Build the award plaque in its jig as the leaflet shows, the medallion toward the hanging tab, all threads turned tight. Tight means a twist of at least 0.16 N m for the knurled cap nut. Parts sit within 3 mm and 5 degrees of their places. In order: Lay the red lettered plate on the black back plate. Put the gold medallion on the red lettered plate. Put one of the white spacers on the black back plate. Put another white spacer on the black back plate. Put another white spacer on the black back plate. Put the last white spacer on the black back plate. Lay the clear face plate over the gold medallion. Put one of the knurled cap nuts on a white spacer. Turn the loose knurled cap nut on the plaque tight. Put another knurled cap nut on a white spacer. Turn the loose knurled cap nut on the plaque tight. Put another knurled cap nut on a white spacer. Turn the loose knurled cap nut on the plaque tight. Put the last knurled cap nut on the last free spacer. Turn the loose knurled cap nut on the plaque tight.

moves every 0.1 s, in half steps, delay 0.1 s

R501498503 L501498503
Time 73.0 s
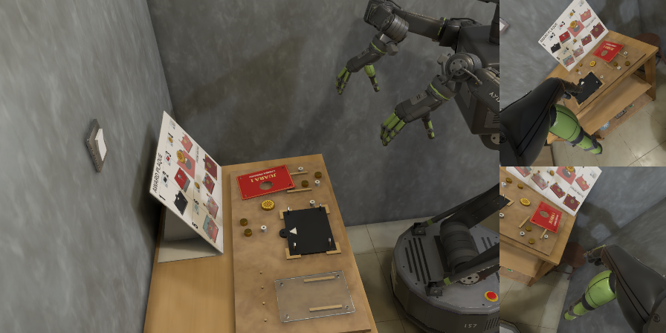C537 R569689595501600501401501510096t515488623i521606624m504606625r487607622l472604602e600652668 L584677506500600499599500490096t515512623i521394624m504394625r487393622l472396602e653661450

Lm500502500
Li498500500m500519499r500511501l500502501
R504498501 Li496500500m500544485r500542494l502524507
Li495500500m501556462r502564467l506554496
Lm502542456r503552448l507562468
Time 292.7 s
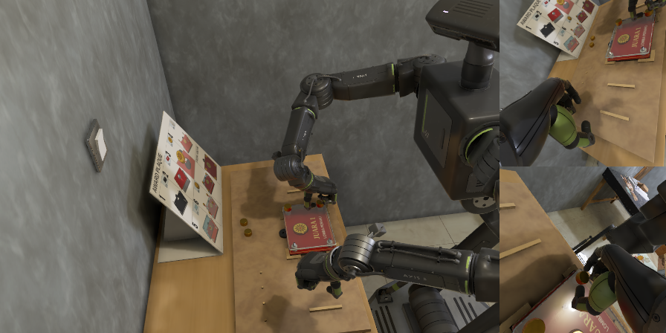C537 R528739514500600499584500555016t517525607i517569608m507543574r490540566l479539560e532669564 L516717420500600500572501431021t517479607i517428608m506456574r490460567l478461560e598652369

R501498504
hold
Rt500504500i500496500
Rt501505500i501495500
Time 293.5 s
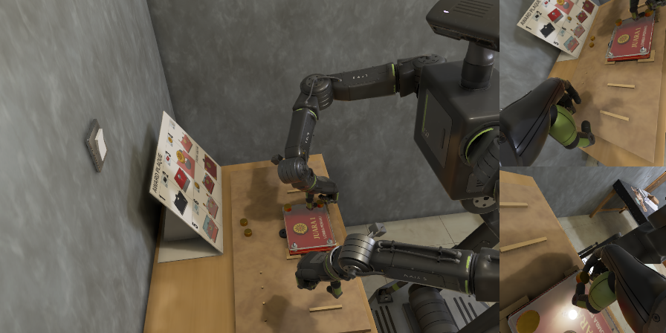C537 R528739514500600500584500555010t518529607i517564608m507543574r490540566l479539560e532669563 L516717420500600500572501431021t517479607i517428608m506456574r490460567l478461560e598652369

R499498502500538500500t500500498i501497498m500500499r500500499l500500499
R499498502500534500500t500503498i501494498m500500497r500500497l500500497
Rt500505499i501493498
R502498501i501493498m500500497r500500497
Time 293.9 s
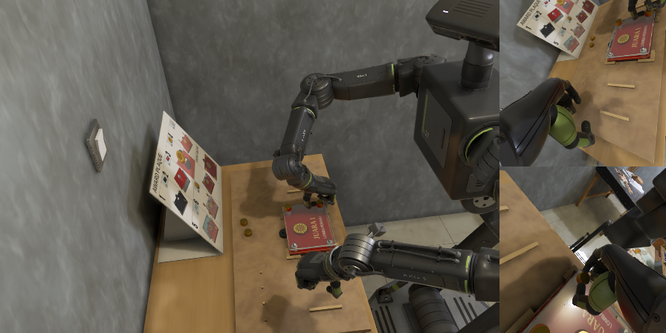C537 R527740515500600500593500537009t517530605i518564607m507543571r490540564l479539557e533670566 L516717421500600500572501431021t517479607i517428608m506456574r490460567l478461560e598652369

Rt500504499m500500497r500500497l501501498
Rm500500497l501501498
Rm500500497r500500497l501501498
Rt501505498i501492497m500500497r500500497l500500498
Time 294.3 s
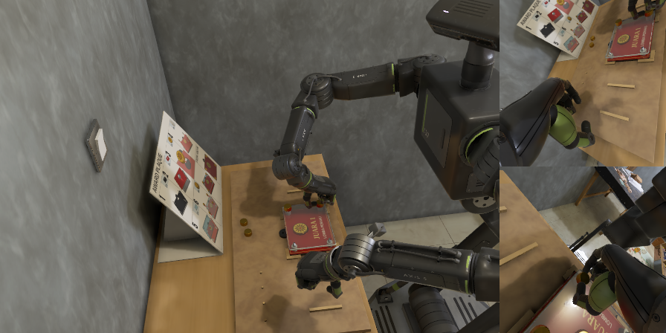C537 R527739515500600500593500537008t517530606i518563608m507544568r490540561l479540555e533669566 L516717420500600500572501431021t517479607i517428608m506456574r490460567l478461560e598652369

Rt501511495i502487493m500500497r500501498l500500498
Rt502517491i504481489r500501498l500500498
R500500500500512500500t502517491m500501498l500501498e501492504
R500498500500528500500t502518491i504480488m500501498r500501498
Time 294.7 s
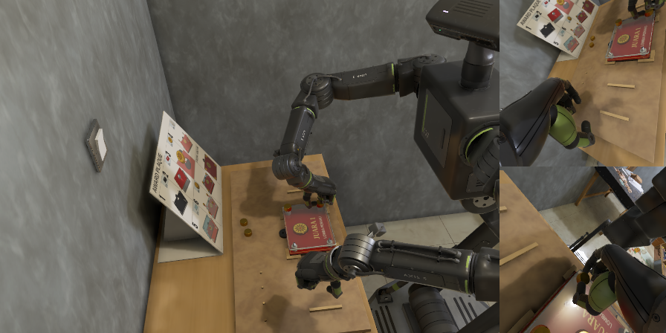C537 R527739515500600500594500533008t518531605i518563608m507544565r490541558l479541553e533669567 L516717420500600500572501431021t517479607i517428608m506456574r490460567l478461560e598652369

R500498500499536502500
R501500498497538501500r500501499l500501499
R500500500498530499500r499501499
R500500500500520500500
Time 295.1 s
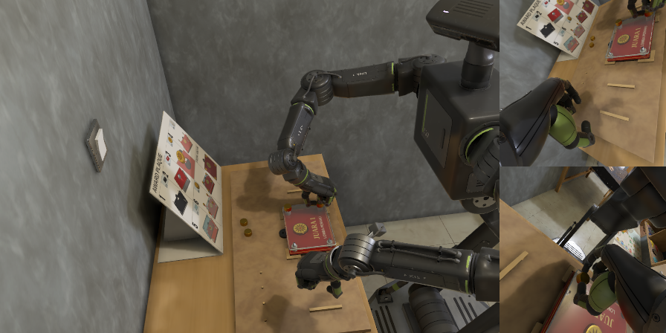C537 R527739515500600500600500509008t516531606i519564608m507545563r490542557l478542551e534669572 L516717421500600500572501431021t517479607i517428608m506456574r490460567l478461560e598653369

R501500498499516502500
R501500498499514502500
R501500498500514500500
R501500498498514499500
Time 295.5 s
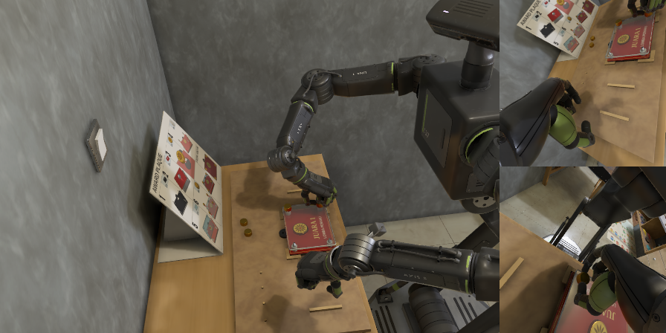C537 R527739515500600501600500498008t516531606i520564608m507545563r490542556l478542551e534670574 L516717420500600500572501431021t517479607i517428608m506456574r490460567l478461560e598653369

R501500498497514501500
R501500498499512502500
R501500498500512500500t505519490m500501499r500501499
R501500498500514500500
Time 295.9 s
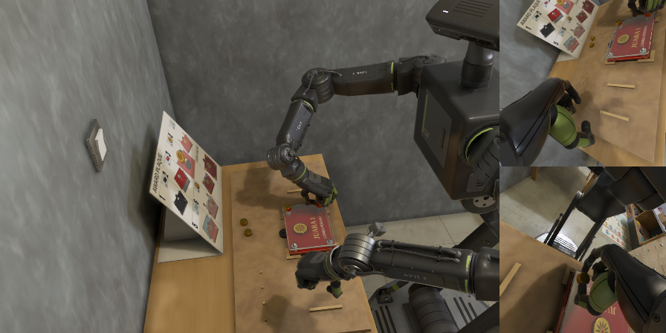C537 R527739515500600500599500490008t515531606i520564608m507545563r490542556l478542551e535670576 L516717420500600500572501431021t517479607i517428608m506456574r490460567l478461560e598653369

R501500498499514502500
R501500498499514502500
R502498501500500500500
hold
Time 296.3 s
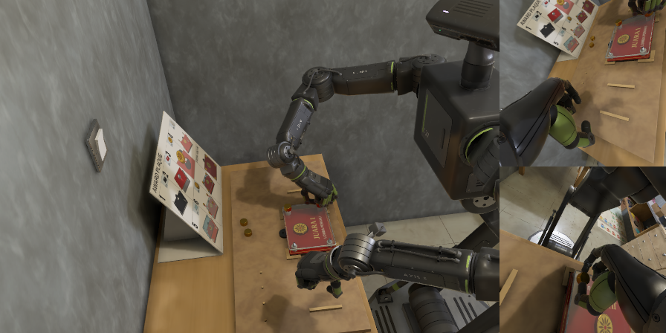C537 R527739515500600501599500484008t515531606i520564608m507546562r490543556l478542551e535670577 L516717420500600500572501431021t517479607i517428608m506456574r490460567l478461560e598653369

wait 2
Rt506519490
Rt506518491i502480488
Rt503509496i500490495
Rt500499500i500500501
Rt500497500i500502500
Rt499495501i500505500
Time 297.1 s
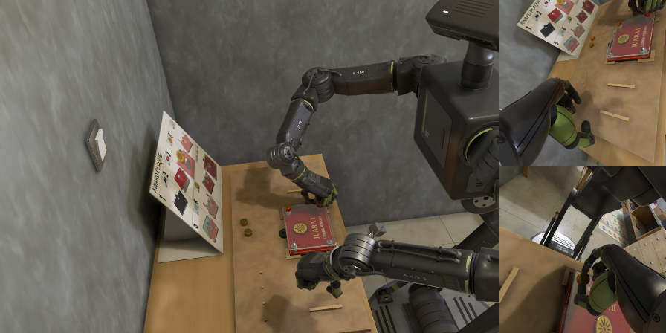C537 R527739515500600501599500485009t516530606i519564609m507546562r490543556l478542551e535670577 L516717420500600500572501431021t517479607i517428608m506456574r490460567l478461560e598653369

Rt500494500i499506499m500499503r500499502l500499502
Rt501496500i498504499m500499506r500499503l500499503
Rr500498507l501498506
Ri499500500m500500506r500500505l500499503
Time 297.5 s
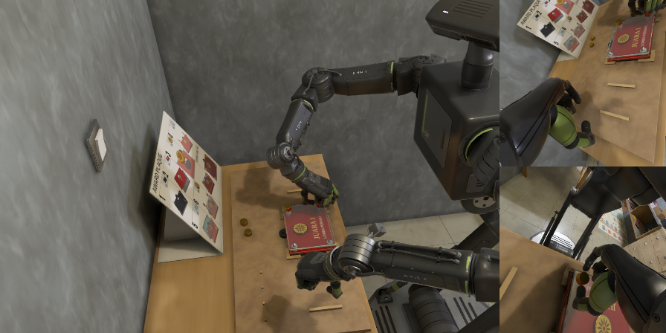C537 R527739514500600501599500485018t516524606i518570608m507544567r490542558l478541553e535670577 L516717420500600500572501431021t517479607i517428608m506456574r490460567l478461560e598653369

Rt501501500m500500505r500499503l501498504
Rm500499505r500500502l501499503
Rr500500502l501499503
Rr500500502
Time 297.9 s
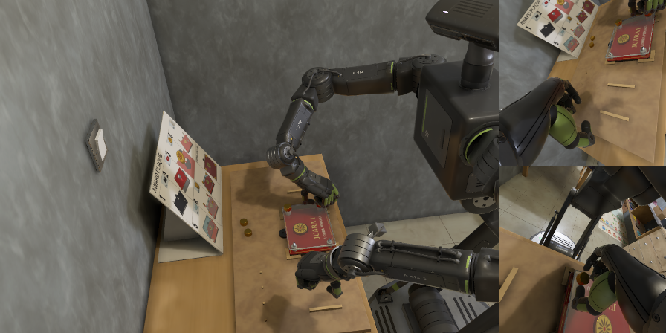C537 R527739515500600501599500485017t517525606i517569608m507544573r490541563l479539558e535670577 L516717420500600500572501431021t517479607i517428608m506456574r490460567l478461560e598653369

Rr500500502l500500501
hold
R501498503t500498500i499501500
R501484503500490500500t500497500i499503500
R501464503500476500500t500497500
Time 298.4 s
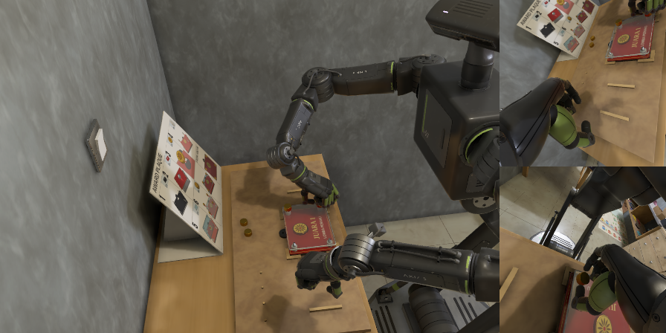C537 R527738515500600501599500488018t517524606i517570608m507543574r490541565l479539559e535669576 L516717420500600500572501431021t517479607i517428608m506456574r490460567l478461560e598653369

R503444503500458500500
R503434505500440500500
R500434513499430502500
R496442526501428503500e495434475
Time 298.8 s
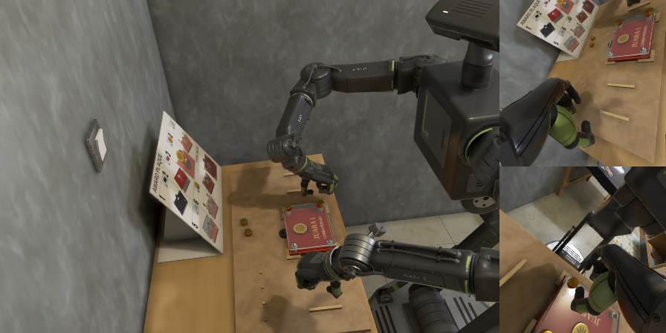C537 R527725516500600500596500529021t517522606i517572608m507543574r490541565l479539560e533662571 L516717420500600500572501431021t517479607i517428608m506456574r490460567l478461560e598653369

R490454545502428501500e500416481
R483466560502428501500e508412494
R481480572500428500500e514426509
R479490577500428500500e515448524
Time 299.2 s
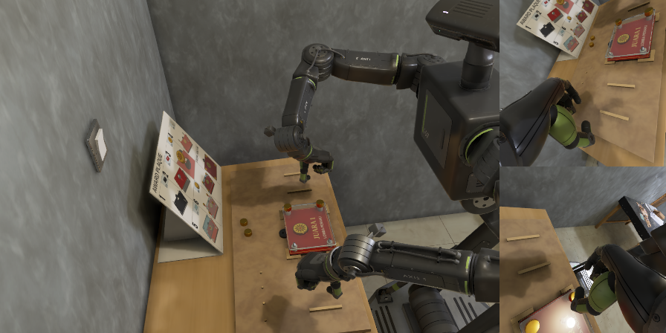C537 R523718528499600500567501574021t517522606i517572608m507543574r490541565l479539560e535644571 L516717420500600500572501431021t517479607i517428608m506456574r490460567l478461560e598653369

R478498579502428501500
R477498579502428501500
R477500579502428501500
R478498579502428501500
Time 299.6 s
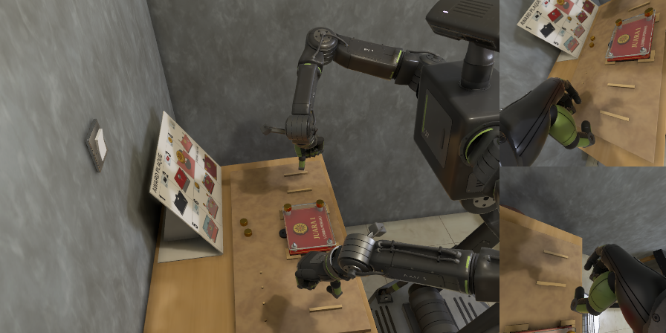C537 R518718544500600499518500598021t517522606i517572608m507543574r490541565l479539560e539639582 L516717420500600500572501431021t517479607i517428608m506456574r490460567l478461560e598652369

R479498577502426501500
R478498573501428503500
R482498570501428503500
R483498566500428500500
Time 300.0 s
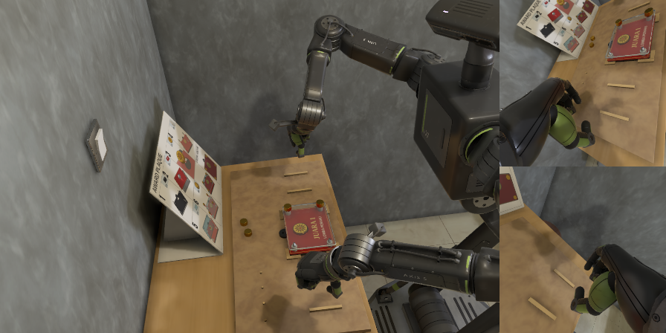C537 R513718560500600500464500593021t517522606i517572608m507543574r490541565l479539560e549637600 L516717420500600501572501431021t517479607i517428608m506456574r490460567l478461560e598653369

R484500556500438500500e563528584
R487500546501452503500e557540571
R494498532501472503500e538530544
R498498512502488501500
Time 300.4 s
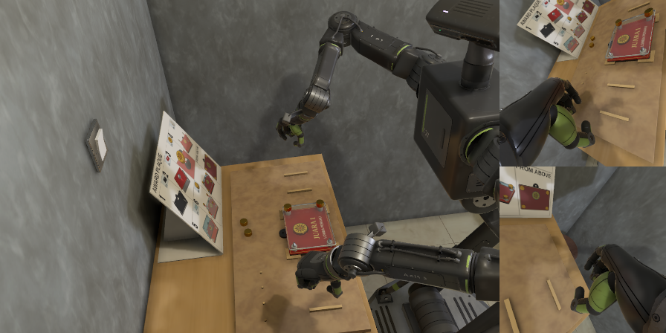C537 R510718570500600500433500574021t517522606i517572608m507543574r490541565l479539560e561643615 L516717421500600500572501431021t517479607i517428608m506456574r490460567l478461560e598652369

hold
hold
hold
hold
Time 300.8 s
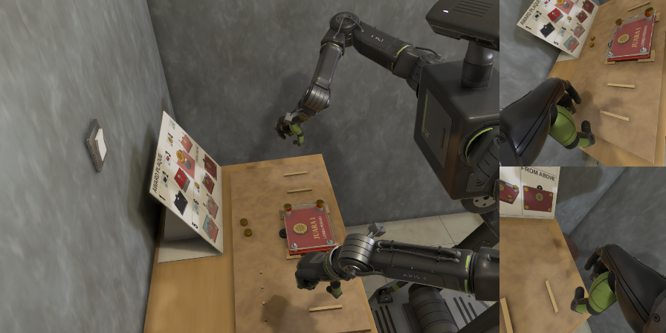C537 R510718570501600501432500573021t517522606i517572608m507543574r490541565l479539560e561643615 L516717420500600500572500431021t517479607i517428608m506456574r490460567l478461560e598652369

L502498501497502501500
L498500499494504504500
L497504497494506506500
L496506494491508510500
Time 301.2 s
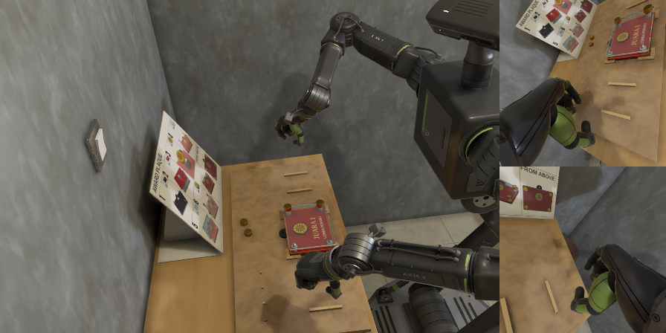C537 R510718570500600501432500573021t517522606i517572608m507543574r490541565l479539560e561643615 L515718420497600497570500429021t517479607i517428608m506456574r490460567l478461560e598652369

L492508493486508512500
L490508492483512513500
L487508494482516517500e496506501
L485510493479518520500e496510501
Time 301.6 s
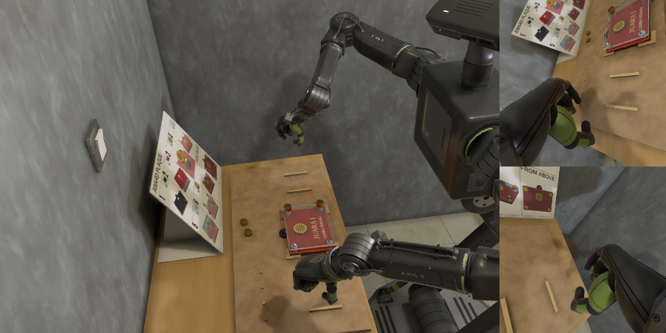C537 R510718570500600501432500573021t517522606i517572608m507543574r490541565l479539560e561643615 L512720418486598486564498423021t517479607i517428608m506456574r490460567l478461560e597653370

L485510493476520522500e496508501
L481506494473524525500e494510500
L478506495472526527500
L477502499472528529500
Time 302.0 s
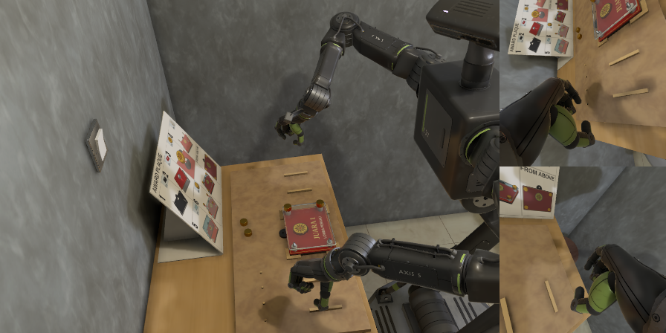C537 R510718570500600501432500573021t517522606i517572608m507543574r490541565l479539560e561643615 L507722415465589472550492414021t517479607i517428608m506456574r490460567l478461560e596655370

L476498503469532532500
L475492507467534536500
L474486510467536538500
L474476517466538539500e498518499
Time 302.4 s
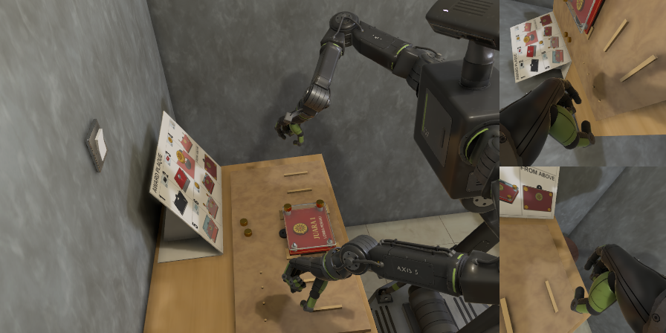C537 R510718570501600501432500573021t517522606i517572608m507543574r490541565l479539560e561643615 L500720416436569465530480407021t517479607i517428608m506456574r490460567l478461560e595656370

L474468521467540544500e503518499
L479462525466540546500
L485456533466542548500
L491454541465546550500
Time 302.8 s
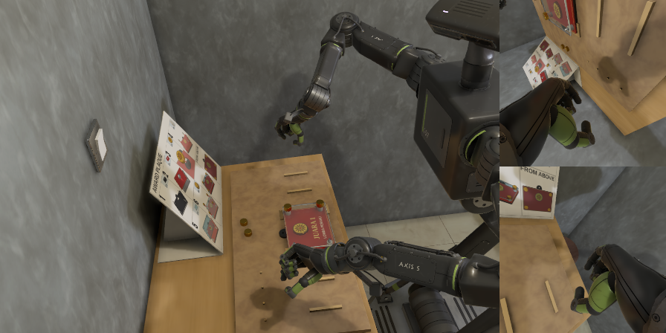C537 R510718570500600501432500573021t517522606i517572608m507543574r490541565l479539560e561643615 L493711422409534476511462408021t517479607i517428608m506456574r490460567l478461560e596659370

L500454546462548551500
L509452551461548550500
L519456557458550552500
L528458562457550553500
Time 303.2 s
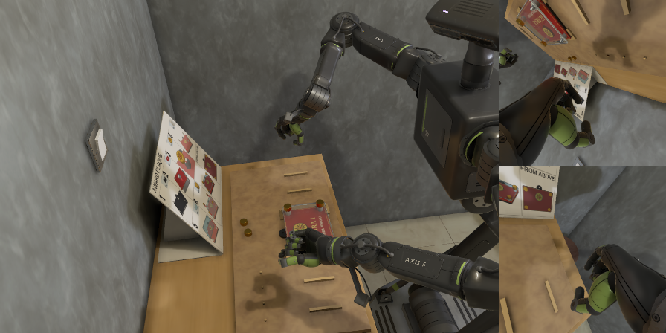C537 R510718570500600501432500573021t517522606i517572608m507543574r490541565l479539560e561643615 L494699435401494508497437422021t517479607i517428608m506456574r490460567l478461560e597662369

L536460564457552553500
L544462567455556555500
L550468565452558556500e504500499
L557478563450558555500e502502501
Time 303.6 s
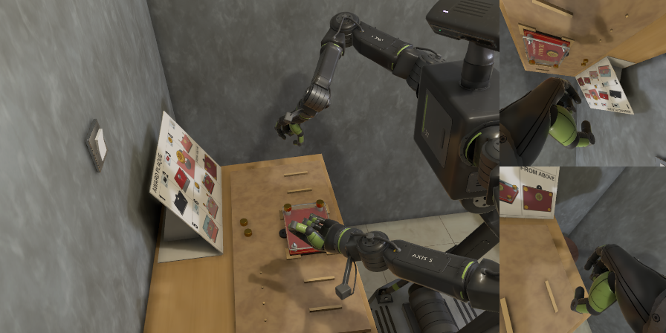C537 R510718570501600501432500573021t517522606i517572608m507543574r490541565l479539560e561643615 L504691451422467554501414449021t517479607i517428608m506456574r490460567l478461560e599663369

L564490556447558554500e504504499
L565504544445558554500e502504501
L562520531442556550500e499504502
L557530519442552549500
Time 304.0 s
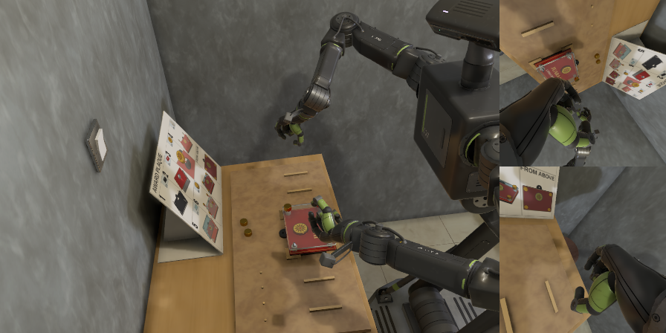C537 R510718570500600501432500573021t517522606i517572608m507543574r490541565l479539560e561643615 L519692463467477592523404484021t517479607i517428608m506456574r490460567l478461560e600663369

L551542504442548544500
L543548491438546541500
L532550479437544538500e497500501
L521550469438542537500e492508504
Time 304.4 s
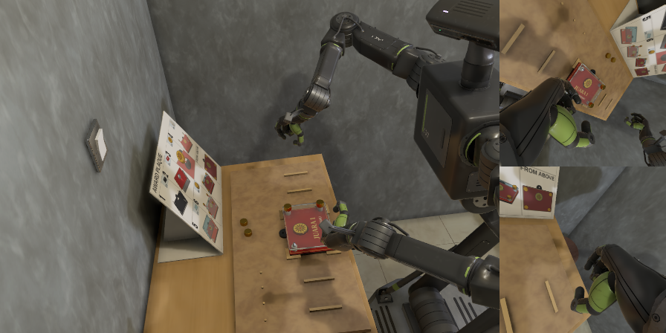C537 R510718570500600501432500573021t517522606i517572608m507543574r490541565l479539560e561643615 L530704461503517598552416513021t517479607i517428608m506456574r490460567l478461560e600663369

L510550461440538535500
L500544456441536533500
L492536453442532530500
L485528449443528528500
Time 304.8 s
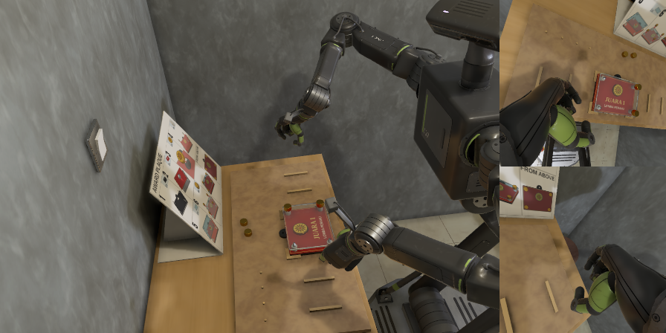C537 R510718570500600501432500573021t517522606i517572608m507543574r490541565l479539560e561643615 L531716451519561577576441528021t517479607i517428608m506456574r490460567l478461560e598663369

L481520448445524526500
L477512448448522523500
L474506450453518523500e488506505
L474500452458514520500
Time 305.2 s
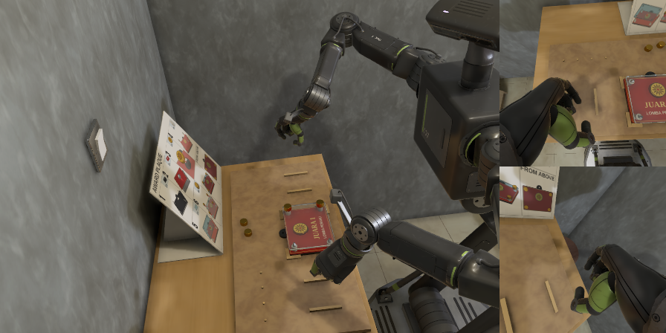C537 R510718570500600501432500573021t517522606i517572608m507543574r490541565l479539560e561643615 L525721438516588544589468532021t517479607i517428608m506456574r490460567l478461560e595663370

L475496454458512518500
L476490458463510517500
L480488464468508513500
L483486469473506512500
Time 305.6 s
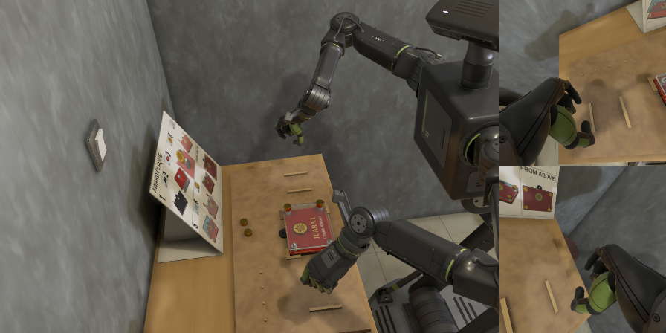C537 R510718570500600501432500573021t517522606i517572608m507543574r490541565l479539560e561643615 L520720427507598517594488531021t517479607i517428608m506456574r490460567l478461560e593663371

L483486474475504511500
L488488479480502508500
L492490485485502506500e495506503
L495492490491502503500
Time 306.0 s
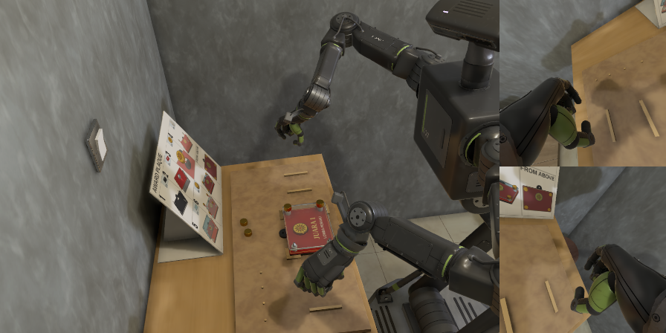C537 R510718570500600501432500573021t517522606i517572608m507543574r490541565l479539560e561643615 L516718422501600502596498530021t517479607i517428608m506456574r490460567l478461560e592663371

L500494494495500503500
L501496498
hold
hold
L501500504
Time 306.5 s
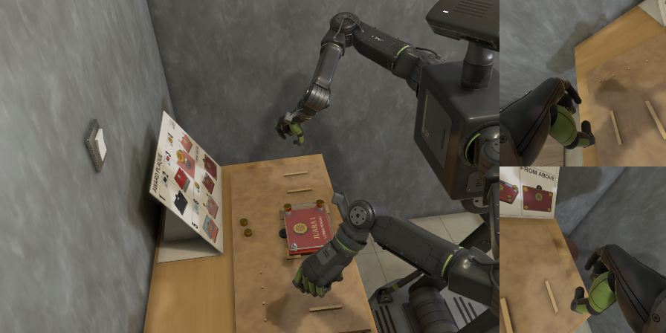C537 R510718570500600501432500573021t517522606i517572608m507543574r490541565l479539560e561643615 L516717421500600500596500530021t517479607i517428608m506456574r490460567l478461560e592663371

L488504525500504500500
L473508552500506500500
R501498503 L459512575500510500500
L451516585500514500500
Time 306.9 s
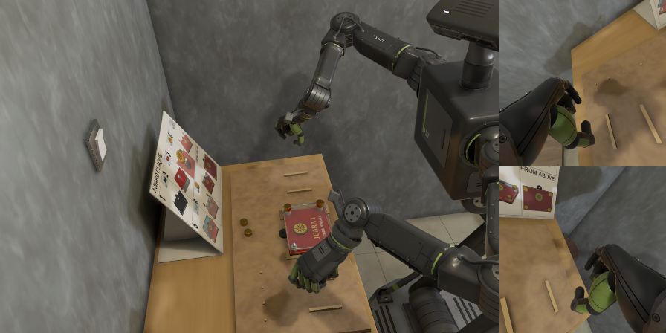C537 R510718570500600501432500573021t517522606i517572608m507543574r490541565l479539560e561643615 L511719428500600500596500526021t517479607i517428608m506456574r490460567l478461560e581665376

L450516589500514500500
L451516591499514502500
L451516591499514502500
L449518591502514501500
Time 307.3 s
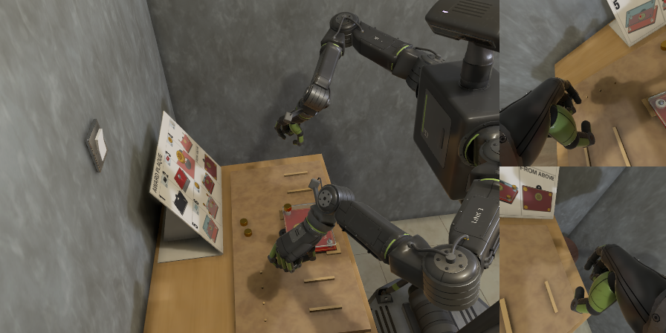C537 R510718570501600501432500573021t517522606i517572608m507543574r490541565l479539560e561643615 L499723448500600500599500516021t517479607i517428608m506456574r490460567l478461560e563669388

L449516591502514501500
L449516591499514502500
L449516591499514502500
L450516589501514503500
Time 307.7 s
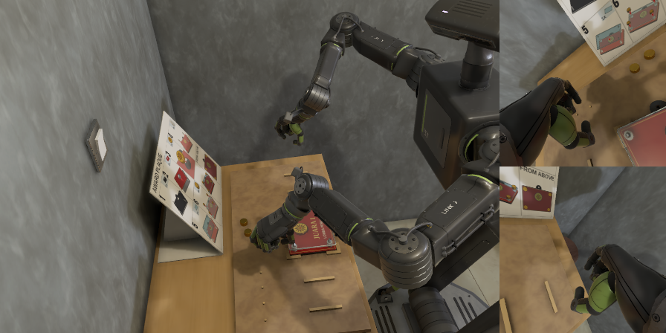C537 R510718571500600501432500573021t517522606i517572608m507543574r490541565l479539560e561643615 L488727468501600500600499505021t517479607i517428608m506456574r490460567l478461560e550672405

L448518588501516503500
L451520587501514503500
L456532578502514501500
L463544564500514500500
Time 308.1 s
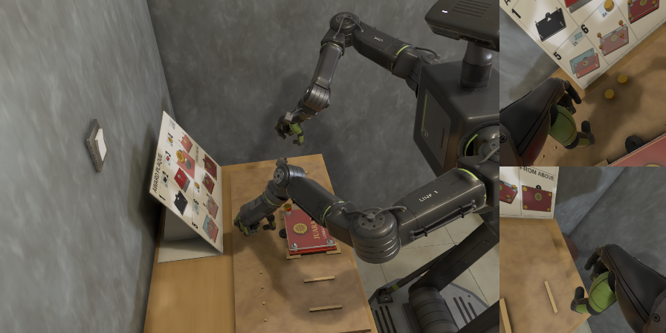C537 R510718571500600501432500573021t517522606i517572608m507543574r490541565l479539560e561643615 L476732488500600500600500494021t517479607i517428608m506456574r490460567l478461560e543675424

L473546544499512502500
L485540527501508503500
L493524508
hold
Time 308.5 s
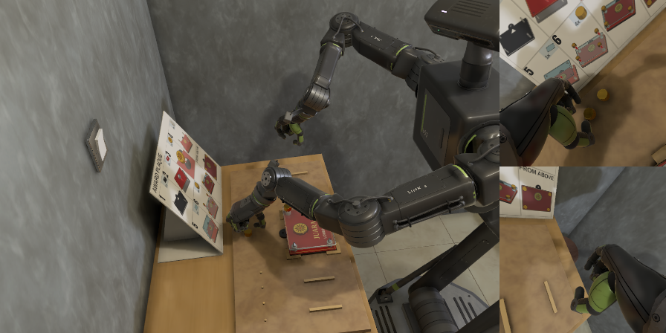C537 R510718571501600501432500573021t517522606i517572608m507543574r490541565l479539560e561643615 L471742497501600500599499486021t517479607i517428608m506456574r490460567l478461560e541679433

hold
hold
L503498499
hold
L503498497
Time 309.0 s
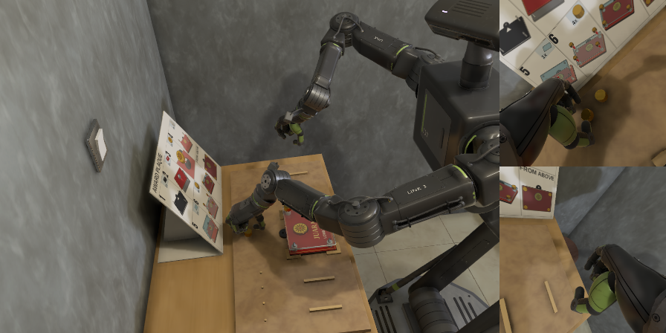C537 R510718571500600501432500573021t517522606i517572608m507543574r490541565l479539560e561643615 L471742497500600500599500486021t517479607i517428608m506456574r490460567l478461560e541679433

hold
hold
hold
L503500497
L504504495
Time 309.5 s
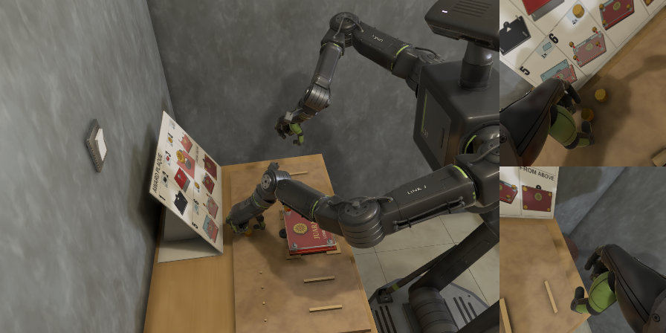C537 R510718571500600501432500573021t517522606i517572608m507543574r490541565l479539560e561643615 L471742497500600500599500486021t517479607i517428608m506456574r490460567l478461560e542680433

L504508495
L501510496
L501508496
L503508499
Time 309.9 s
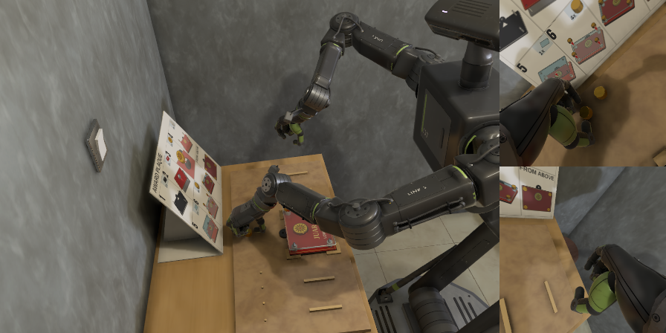C537 R510718571501600501432500573021t517522606i517572608m507543574r490541565l479539560e561643615 L471745496500600500599500486021t517479607i517428608m506456574r490460567l478461560e542681432

L503508499
L503508499
L503506499
L503504499
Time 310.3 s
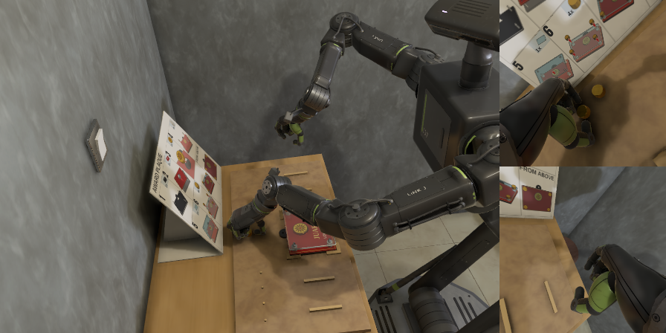C537 R510718571500600501432500573021t517522606i517572608m507543574r490541565l479539560e561643615 L471747496500600500599500486021t517479607i517428608m506456574r490460567l478461560e542682433

L503502499
L503502499
L503498499
Li500499500
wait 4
Lt500498500i500501500
L503494499t500488500i501511501
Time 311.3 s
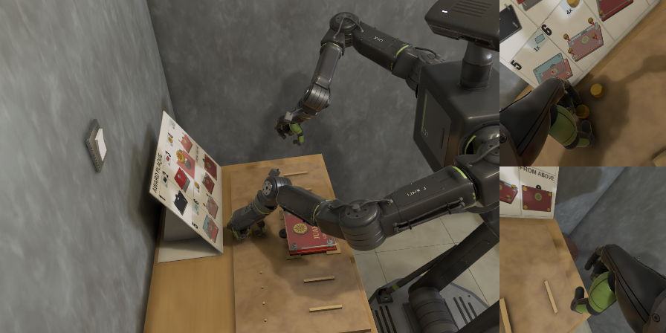C537 R510718571500600501432500573021t517522606i517572608m507543574r490541565l479539560e561643615 L471747496500600500599500486021t517478607i517428607m506456574r490460567l478461560e542682433

L503492499499500502500t500497499i500502499m500500499r500500499l500500499
Lt501496498i501504498m500500497r500500497l501500497
Lt501496497i501504497
Lt500494500i500504501m500500501r500500501l500500501
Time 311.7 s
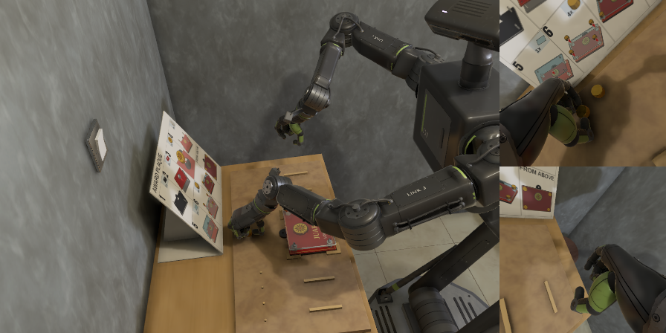C537 R510718571500600501432500573021t517522606i517572608m507543574r490541565l479539560e561643615 L471747496500600500599500486011t517472605i518434606m506456572r490460564l479461558e542682433

Lt500499501i500503502r500500502l500500502
Lt500503501i500499501
Lt500500499i500502498m500500499r500500498l500500499
Lt500497498i501504497m500500497r500500497l501500497
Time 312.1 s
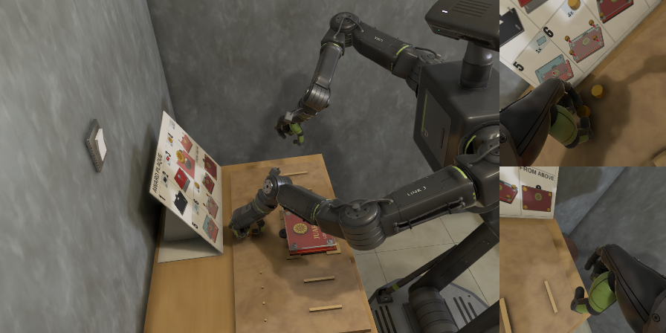C537 R510718571500600501432500573021t517522606i517572608m507543574r490541565l479539560e561643615 L471746496500600500599500486011t517472606i518435607m506457574r490460566l479461559e542682433

hold
L503492499t501495499i501505499m500500497r500500497l501499497
L503482499i501505499m500500497r500500497
L503462499i501506499m500500497l500500498
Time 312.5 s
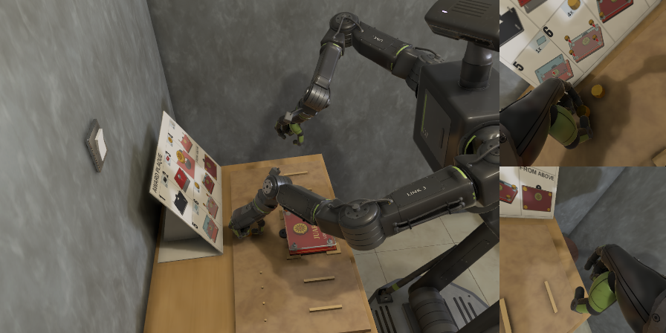C537 R510718571501600501432500573021t517522606i517572608m507543574r490541565l479539560e561643615 L471745496500600500599500486009t518470606i518437607m507456570r490460562l479460556e542681433

L506444496t500494498m500500497r500500497l500500498
L519434485i501506498m500500497l500500498
L538438472m500500497r500499497l500499498
L560460458
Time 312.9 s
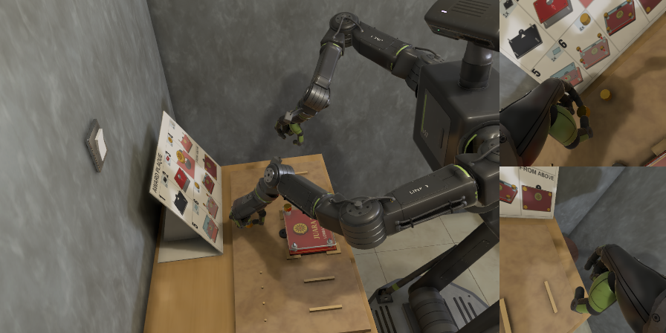C537 R510718571501600500432500573021t517522606i517572608m507543574r490541565l479539560e561643615 L475733494499600500599501486008t517470606i518437608m507456566r490460559l479460553e542675425

L575484449m500499497r500499498l500499498
L583498445
L583502445501498498500
L577502449m500499499r499499499l500499499
